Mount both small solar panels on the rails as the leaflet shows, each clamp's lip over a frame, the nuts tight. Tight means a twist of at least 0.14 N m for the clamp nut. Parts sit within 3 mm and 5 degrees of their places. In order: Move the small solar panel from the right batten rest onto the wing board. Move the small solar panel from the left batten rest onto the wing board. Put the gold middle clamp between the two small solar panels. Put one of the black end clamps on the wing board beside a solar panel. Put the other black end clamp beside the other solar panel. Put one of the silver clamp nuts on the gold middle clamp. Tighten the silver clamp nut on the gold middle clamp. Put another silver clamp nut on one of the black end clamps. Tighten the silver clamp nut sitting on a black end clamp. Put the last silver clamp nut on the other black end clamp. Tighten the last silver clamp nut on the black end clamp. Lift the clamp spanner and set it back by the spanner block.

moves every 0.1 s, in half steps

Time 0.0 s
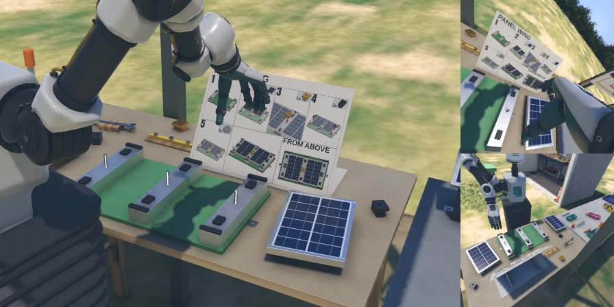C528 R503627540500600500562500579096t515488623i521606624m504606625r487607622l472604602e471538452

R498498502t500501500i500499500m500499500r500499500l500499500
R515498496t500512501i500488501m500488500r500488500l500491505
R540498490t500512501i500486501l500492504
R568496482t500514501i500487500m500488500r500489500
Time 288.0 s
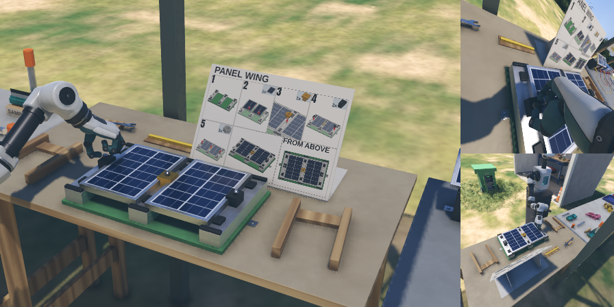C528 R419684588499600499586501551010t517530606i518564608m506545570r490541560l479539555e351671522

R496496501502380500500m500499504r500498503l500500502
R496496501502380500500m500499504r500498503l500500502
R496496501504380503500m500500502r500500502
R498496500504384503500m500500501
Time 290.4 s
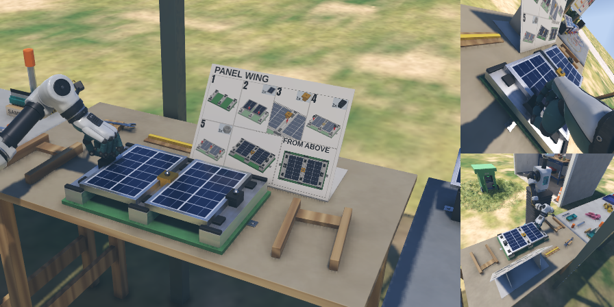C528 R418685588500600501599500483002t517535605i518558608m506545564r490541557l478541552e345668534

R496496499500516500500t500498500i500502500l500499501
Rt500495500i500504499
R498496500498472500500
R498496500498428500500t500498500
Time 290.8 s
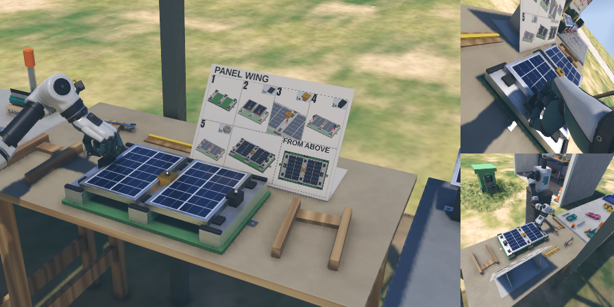C528 R418685588500600500600500492008t517530605i518562607m506544566r490540558l478540552e345668535

R498496498500392500500i499502500m500499504r500500503l501499503
R500494498502378500500t501500501m500500506l501499504
R500494498502376500500m500500506r500499503l500499503
R498494500502380500500m500500504r500501504l500500502
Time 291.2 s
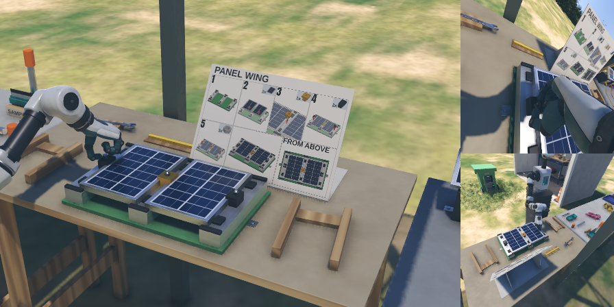C528 R418685588500600500575500566009t518530606i518564607m506543572r490539561l479539556e354671517

R498494502502384500500m500500502l500500502
R498494502502386500500m500500502r500501503
R498494502502388502500r500500502l500500502
R498494502502390502500r500500502
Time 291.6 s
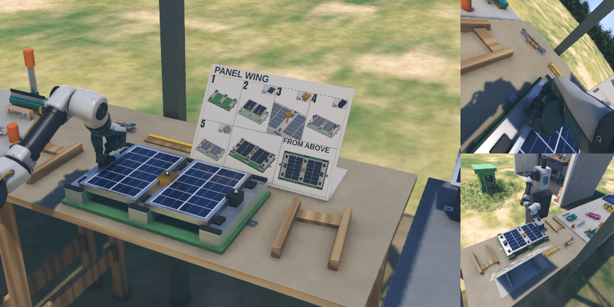C528 R418685588500600499508501600009t518530606i518564607m506543574r490540565l478539558e367663508

R498494502504398503500t500505500i501495500l500500502
R498494502504430501500
R498496500502470500500
Rt500498500i500495500
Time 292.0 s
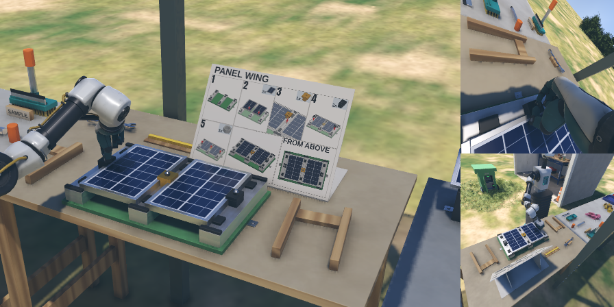C528 R418685589500600500468500595003t518534607i518560608m506543574r490540566l478539560e372655515

Rt500498499i500499500
Rt500501498i500497498m500500499r500500499l501500499
Rt500505498i501495497m500500497r500500497l501500497
Rt500506498i501494497
Ri501493497m500500497r500500497l501500497
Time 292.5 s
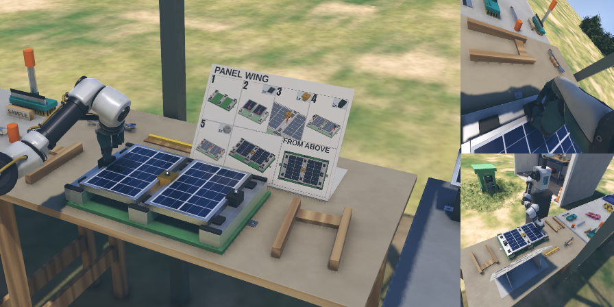C528 R418685589500600500468500595002t517534605i518558607m507543572r491540564l479539557e372655515

Rt501506498m500500497r500500497l501500497
Rt501503499i501495498m500500497
R496496497500506500500t501501499i501497499m500500497r499500497l500500498
R496496497500540500500m500500497l500501498
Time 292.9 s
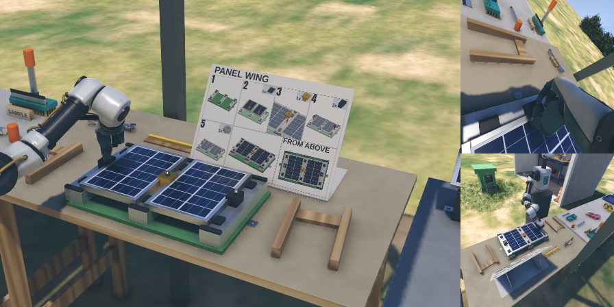C528 R418685589500600500469500595002t518534606i519558608m507543568r490540560l479539555e372655514

R496496497500578500500m500501498r500501498
R496496497500602500500t500502499l500501499
R496496497500608500500t500503499i500495498m500501499r500501499l500501499
R496498499500612500500i500494497m500501498r499501498
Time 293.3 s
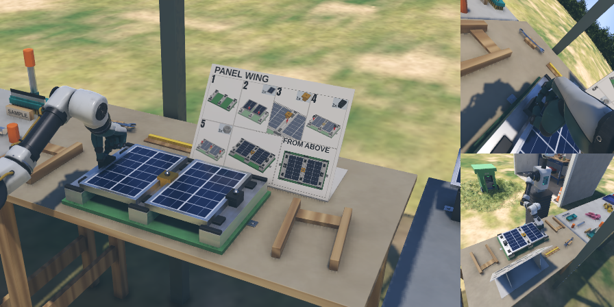C528 R418685588499600500529500596002t518534605i519559608m507544566r490541559l479541553e366664507

R496498499498616498500t501504499l500501499
R494498499498618498500t501505498i502493497m500500498r500501498l500501499
R494496499498622498500i501493497r500501499
R494496499498622500500t500506498r500501499l500500499
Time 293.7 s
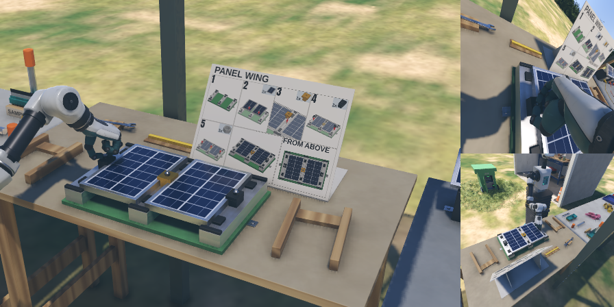C528 R418685588499600501589500547002t518534606i519558608m507545563r490542557l478542552e352671520

R494496501498624500500t501506497
R494496501496602499500t501504498i501496498
R494494501496558497500t501500500i501500500
R496494501498520500500t500498501i500502500l500500501
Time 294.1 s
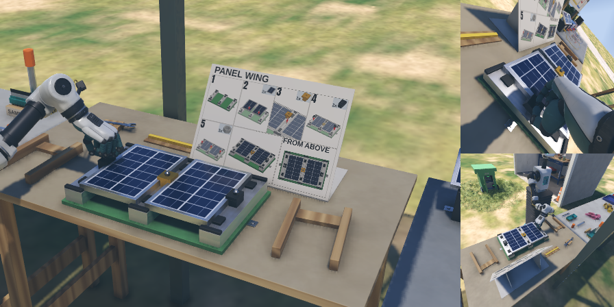C528 R418685588500600501598501482002t518534606i519559608m507545563r490543556l478542551e345667535

R496494499500504500500t500495502i500504500
R496494499500480500500t500496499
R498496500500436500500t500498499
R500496498500398500500i499502499m500499505r500498503l501498502
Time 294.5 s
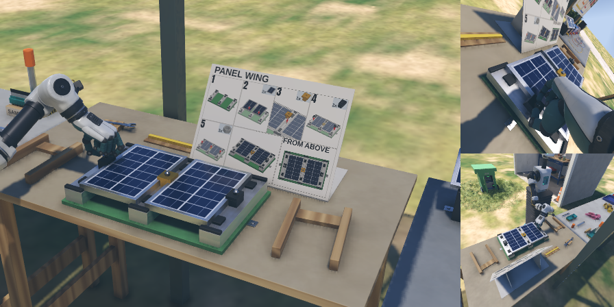C528 R418685589499600500600501497009t518530606i519562608m507545563r490543556l478542552e346669532

R501496496500380500500m500500506r500497504l500499503
R498494498500378498500t500500501i499501500m500500506r500498506l501498505
R498494500502380500500m500500506l500500503
R498494502502380500500l500500503
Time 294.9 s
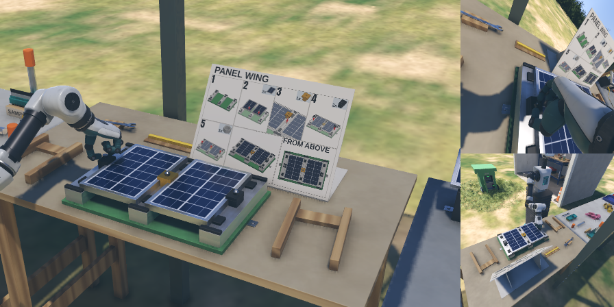C528 R418685588500600499571501570009t518530606i518564608m507544570r490540562l478539556e356670514

R498496500502380502500m500499504r500500502l500500502
R498496500504382503500r500500502
R500494500504388503500r500500502l501500501
R498494502504394501500t500505500i501495500r500500502l501500502
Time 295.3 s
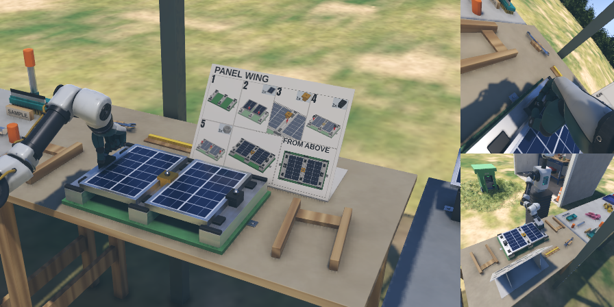C528 R418685588500600499501501600008t518530607i518564608m507543574r490540564l478540558e369660509

R496494501504426501500
R496494501502464500500i501495500
Rt500499500i501495500
R496496497t500499499i500498499m500500499l500500499
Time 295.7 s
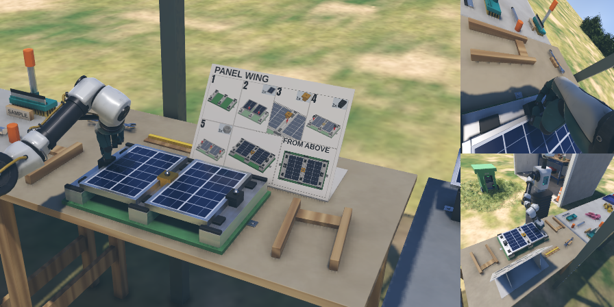C528 R418685589500600500467500595003t518533607i519559609m507543574r490540566l479539560e372655515

Rt500503497i500496497m500500497r500501498l500500498
R498498498500504500500t501505497i501495496r500500497l501500497
R498496498500536500500i501494496m500500497r500500497
R499496496500576500500t500501499i501496498m500500497r500500497l501500497
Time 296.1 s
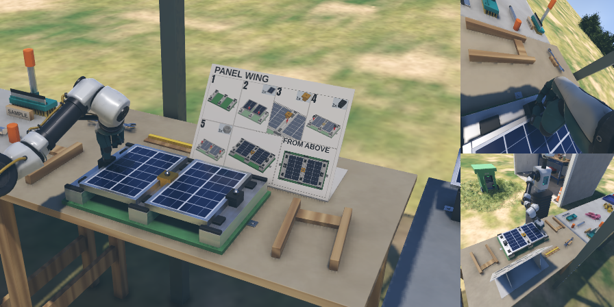C528 R418685589500600500475500597001t518535605i519559607m507543571r490540563l479540557e371656513

R497494495500602498500t500499500i500498499m500500497r500500497
R496494497500610498500m500500497r500500497l500500498
R496496497500614500500t500501500i501496498m500500497r500500497l500500498
R498496498500614500500t500502499i501495497m500500497l500500498
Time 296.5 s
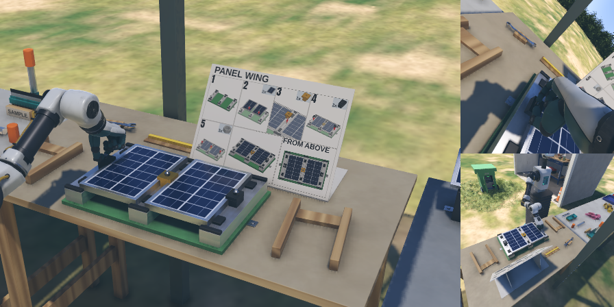C528 R418685588499600500545500589002t518534605i518559608m507543567r490540560l479540554e363667508

R496496497500616500500t500503499i501494497m500500497r500501498l500501498
R496496497498620498500t500504499r500501498l500501498
R496496497498622498500i501494497m500501498
R496496499496622497500t500505498i501492496r500501499l500501499
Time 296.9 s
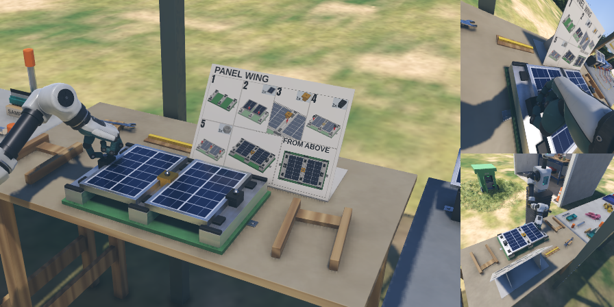C528 R418685588499600501596501529001t518535605i519559608m507544564r490541557l479541552e349671524

R496494499498604498500t500503499i501495498
R496494499498562498500t500501500i500499500m500499501r500500501l500500501
R496494497498524500500t500498501i500502500l500499501
R497494495t500496500i499504499
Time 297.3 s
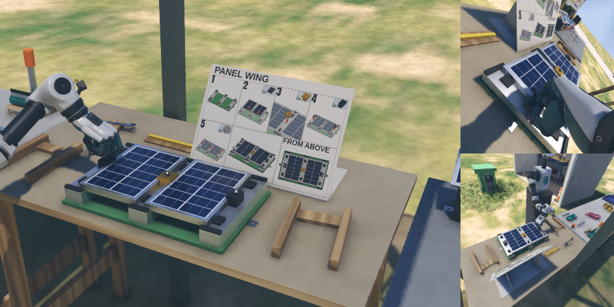C528 R418685588500600500598500481002t518534606i518560609m507543564r490541558l478541552e345667536

R496494497500484500500t500496501i500503499
R498496500502440500500t500499499
R500496498500400500500i500502500m500500502r500500501l501500501
R501496496500380498500t500499500m500500506r500500502l500500503
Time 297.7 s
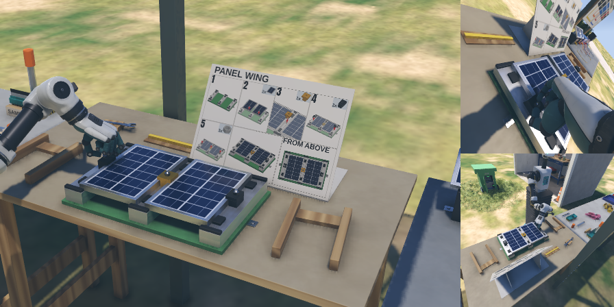C528 R418685588499600500599501514007t518531605i518563608m507543565r490541558l478540553e347670528

R500494498502376498500t500499501m500500506
R498496502502378500500m499500506r499500504l500500503
R498494502502380500500m499501504l500500503
R498494502502382502500r500500504l500500502
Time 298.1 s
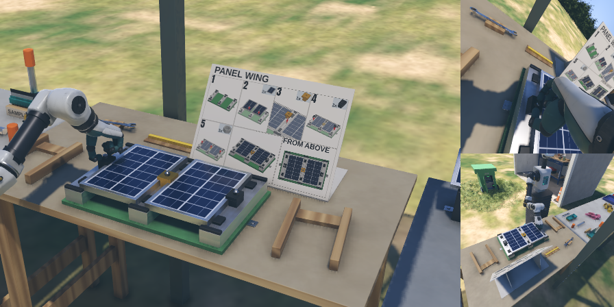C528 R418685588500600499557501582008t518530606i518564608m506543573r490541562l478540557e360668511

R498494502502384502500r500500502l500500502
R500494502504386503500m500500501r500500502
R498494502504392503500t500503500i500497500r500499502l501499502
R498492502504424501500t499505500i500495500
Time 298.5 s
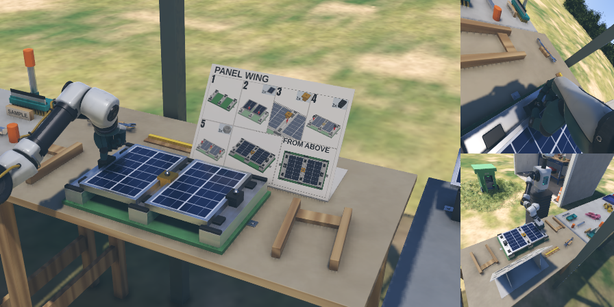C528 R418685588500600499484501599008t518531606i518564608m506543574r490540565l478540559e371658512

R496494501502462500500r500500501
Rt500502500i501495500
Rt500497500i500499500
Rt501500499i501497498m500500499r500500499l500500499
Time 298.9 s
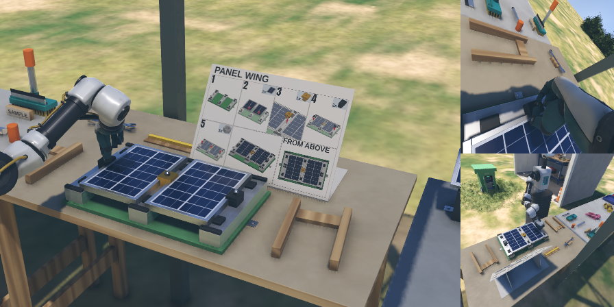C528 R418685589500600500467500595004t517533606i518560609m506543574r490540566l479539560e372655515

Rt501503498i501495497m500500497r500500497l500500497
Rt501505498i501494497l501500497
Rm500500497r500500497
Rt500505498i501493497m500500497r500500497l501501498
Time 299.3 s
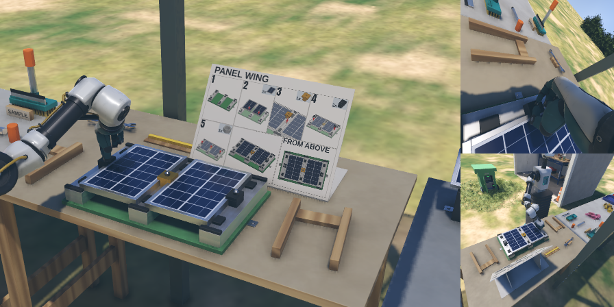C528 R418685589500600500467500595002t518534605i518560608m506543570r490540563l479539557e372655515

Rm500500497l501500498
R498496498500504500500m500500497r500500497l500500498
R498496498500534500500m500500497r500500497l500500498
R499496496500572500500m500500497l500500498
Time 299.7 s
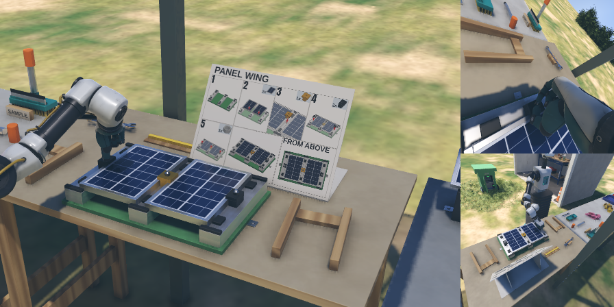C528 R418685589500600499475500597001t518535605i519559608m506544567r490540560l479540554e371656513

R497496495500598498500t500505498i501493496m500500497r500501497l500501498
R496496497500608498500i501492496l500501498
R496496497500610498500m500501498
R496496499500614498500r500501499l500501499
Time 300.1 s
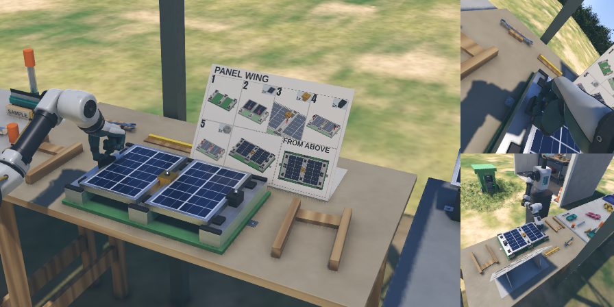C528 R418685588500600500551500586001t518535605i518559608m506544563r490541557l478541552e363666508

R496496499500618498500l500501499
R496496497498620500500r499502499
R496496497498622500500
R496496499498624500500
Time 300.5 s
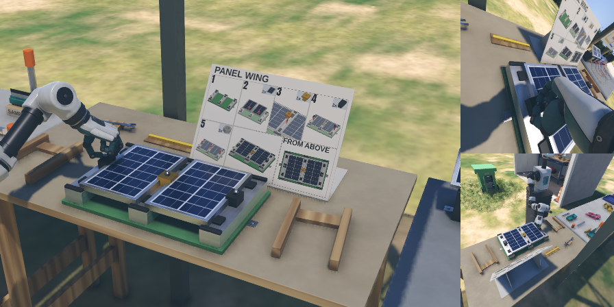C528 R418685588499600500598501522002t518535605i518559608m506545563r490543556l478542551e349671524

R494496499498610498500t500504499i501495498
R496494499498568498500t500501500i500499500
R496494497498528498500t500499500i500502500r500499500
R496494497498506500500t500496501i499504499
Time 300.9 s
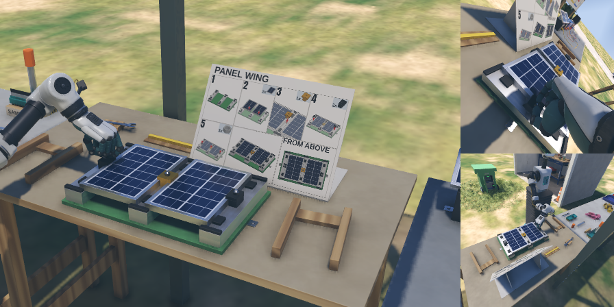C528 R418684588500600500598500481004t517534606i518560609m506545563r490542556l478542551e345667536

R496496497498488500500t500496499
R498496500500444500500t500497500
R500498498500404500500t500499500i500502500m500499502r500500502l500499501
R501496496500382500500i500501500m500499506l500498504
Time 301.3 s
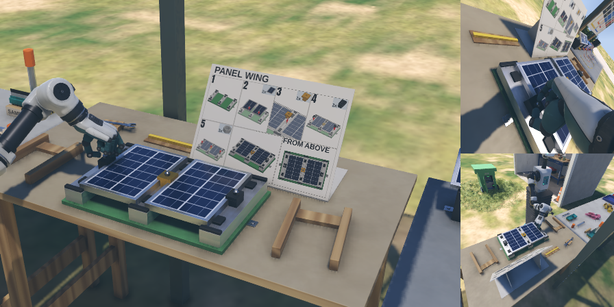C528 R418685588500600499598500522008t517530606i518564608m506544564r490542557l478541552e347670529

R500494498502376500500r500499506l501497504
R500494500502376500500m500500506r500499504l501499505
R500494502502380500500m500500506
R498496502502382502500r500500502l501500503
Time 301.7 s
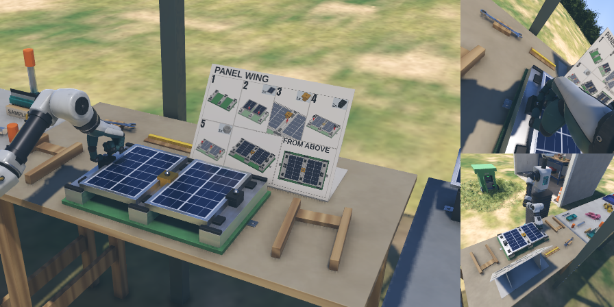C528 R418685588501600498550501586008t517530606i518564608m506543572r490541562l478539557e359669511

R498494502502384502500r500500502l500500502
R498492502504386503500r500500502l500500502
R498494500504390503500t500502501i500497500r500500503
R498494500504420503500t500505501i500495500
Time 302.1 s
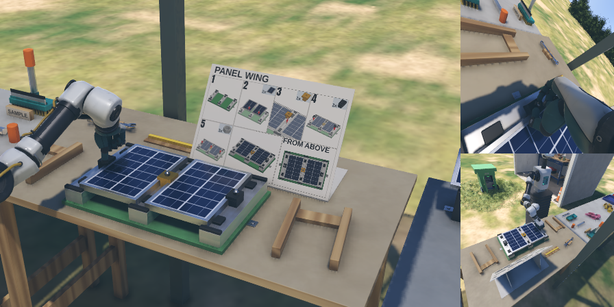C528 R418685588500600499478501597007t517531606i518563608m506543574r490541565l478539559e370658511

R498494500504458501500t500504500i501495500
R496496499i500499499
Rt500498499i500498499
R498496498500500500500t500500498i500496497m500500499r500500499l501500499
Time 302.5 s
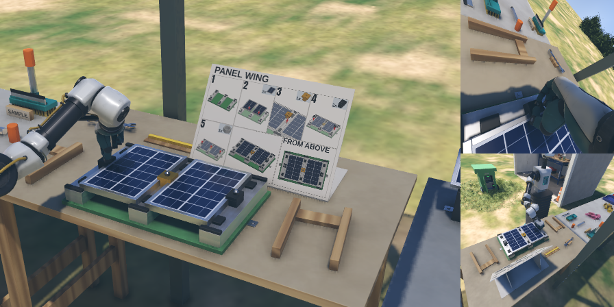C528 R418685588500600501468500595004t517533606i518561608m506543574r490541566l478539559e372655514

R498496500500502500500t501503498i502493497m500500497r500500497l501500497
R498496500500530500500t501505498i502493497m500500497
R498496498500568500500i501493497m500500497r500500497
R497496495500596500500m500500497r500500497l501500498
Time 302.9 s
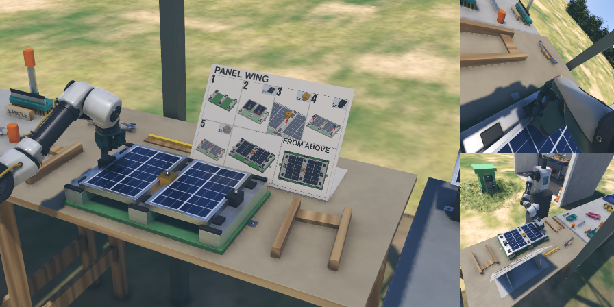C528 R418685589500600500496500600002t518534605i518560608m506543570r490540562l479539556e370658510

R497496495500608500500t500505498i500492496m500500497l501501498
R496496497500612498500i501492496m500500497r500500497l500501498
R496496497500616498500t500505498m500500497l500500498
R496496499500616498500m500500497r500501497l500500498
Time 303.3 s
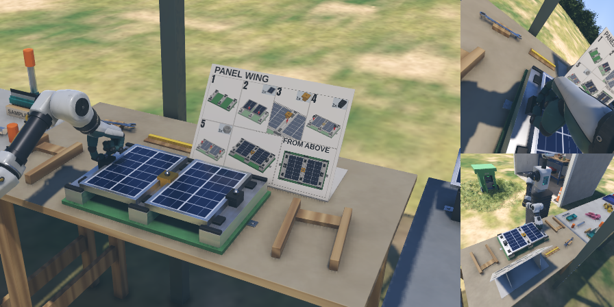C528 R418685588500600501566500575001t518535605i518559608m506543566r490540559l479540554e360669510

R496496499498618500500m500500497l500501498
R496496499498620500500m500501498r500501498l500501498
R496496499498624500500
R494496499498612498500t500504498i501495497r500501499
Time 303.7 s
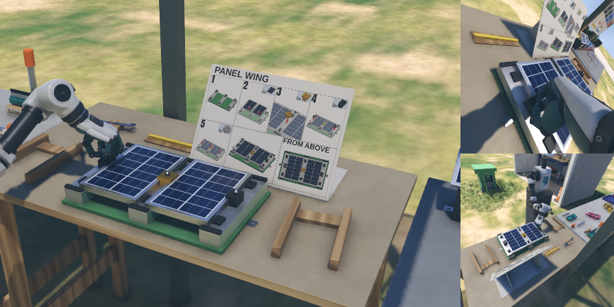C528 R418685588500600500600500503002t518534605i518559608m506544564r490541557l478541551e347670528

R496494499498574498500t500501499i500499499r500500501l500500501
R496494499498530500500t500499500i500502500m500499501
Rt500496500i499503500
R498494500500490500500t500496501i499504500
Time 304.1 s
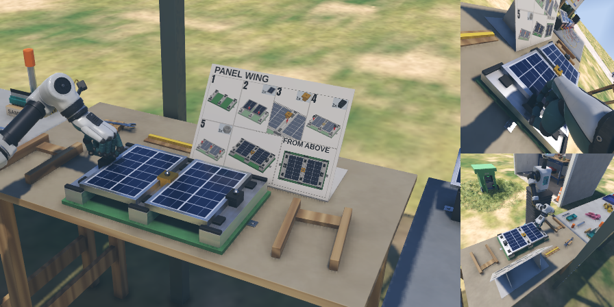C528 R418685588500600500598500481005t518532605i518562608m506543564r490541558l478541552e345667536

R498496500500450500500t500497500
R498496500500408500500i500502500m500500504r500500502l500500502
R499496496500382500500t500500501m500500506r500499504
R500494498502376500500t500500501m500500506l501498503
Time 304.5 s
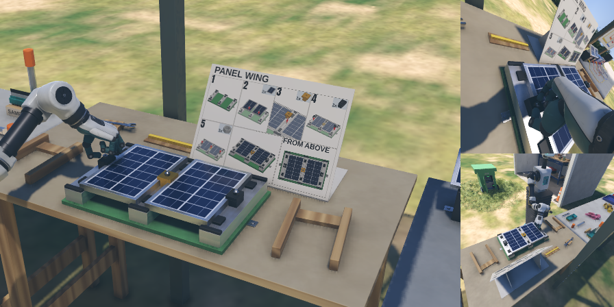C528 R418685588500600499592500540008t518530606i518564608m506543569r490541561l478541554e349671524

R500496500502378500500m500500505l501498503
R498496502502380500500m500500504r500500502l500500503
R496496501502382500500r500500502l500500503
R498494502502382502500r500500502
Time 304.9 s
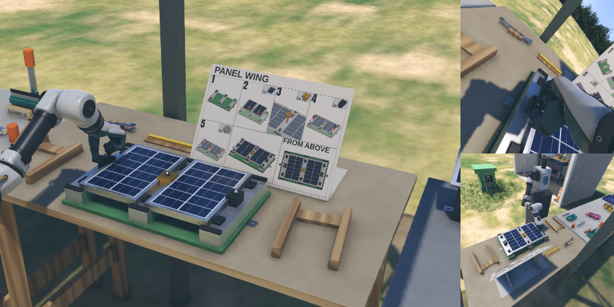C528 R418685588501600499534501594009t518530606i518564608m506543574r490540563l478540558e363667509

R498494502502386502500r500500502
R498494500504390503500t500501500i500498499r500500502l500500501
R496494501504416501500t500505500i501494500
R498494500504454501500
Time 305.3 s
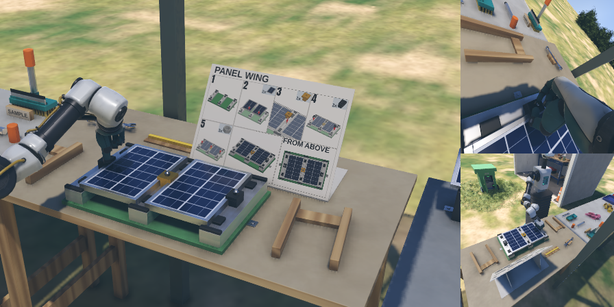C528 R419685588500600500474500597006t518531606i518562608m506543574r490540565l478539559e371656513

R496496499i500500499
Rt500499500i500499499
Rt500500499i501496498
Rt500502497i501492497m500500497r500500497l501500497
